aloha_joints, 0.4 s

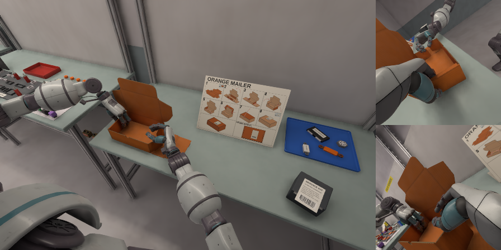R joints 51 50 -49 115 44 -1 78, 650 -25 84, 7 98 -19, 98 -3 21, 15, tips 24 41 153, 29 77 155, 7 76 154. L joints 89 54 -66 99 102 -68 -56, 680 206 34, 0 0 -100, 2 100 0, 4, tips 22 -53 151, 29 -76 153, 6 -78 153. Torso joints 408. Base. Camera 133 -469 772, 65 29 -71, 38 -92 -3
[1.545, 0.949, -1.157, 1.724, 1.787, -1.188, -0.985, 0.03, 0.022, -0.053, 0.151, 0.029, -0.076, 0.153, 0.006, -0.078, 0.153, 0.893, 0.877, -0.856, 2.009, 0.763, -0.014, 1.365, 0.13, 0.024, 0.041, 0.153, 0.029, 0.077, 0.155, 0.007, 0.076, 0.154, 0.408, 0.000, 0.000, 0.000]

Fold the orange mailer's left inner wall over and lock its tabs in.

[1.560, 0.946, -1.177, 1.721, 1.794, -1.180, -0.983, 0.05, 0.022, -0.052, 0.151, 0.029, -0.077, 0.153, 0.006, -0.079, 0.153, 0.892, 0.872, -0.866, 1.995, 0.769, 0.000, 1.370, 0.15, 0.022, 0.039, 0.153, 0.029, 0.076, 0.154, 0.006, 0.077, 0.155, 0.408, 0.000, 0.000, 0.000]
